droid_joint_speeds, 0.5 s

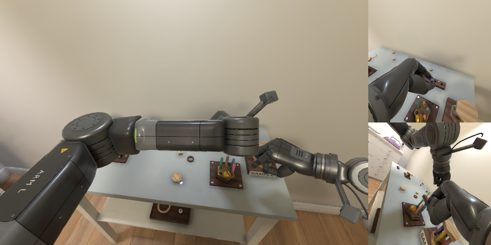R joints 34 56 -25 118 103 -44 -39, 463 -138 124, 25 53 -81, 34 74 59, 0, tips 21 44 80, 17 47 124, 6 44 74, -9 33 67, -22 38 60. L joints 92 7 -84 98 31 -98 138, 569 -81 158, 44 -42 -79, -74 -67 -5, 0, tips 15 -37 125, 16 -56 126, 6 -43 67, -10 -41 60, -21 -40 54. Torso joints 192. Base. Head 8 31. Camera 158 10 525, 76 12 -64, 14 -99 -2

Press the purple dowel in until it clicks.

[0.10, -0.09, -0.10, -0.03, -0.13, 0.00, 0.09, 1.00, 0.000, 0.000, 0.000, 0.000, 0.000, 0.000, 0.000, 0.000, 0.000, 0.000, 0.000, 0.000, 0.000, 0.000, 0.000, -0.11, 0.02, -0.08, 0.45, -0.03, -0.50, 0.42, 1.00, 0.000, 0.000, 0.000, 0.000, 0.000, 0.000, 0.000, 0.000, 0.000, 0.000, 0.000, 0.000, 0.000, 0.000, 0.000, -0.001, 0.000, 0.000, 0.000, 0.00, 0.00]
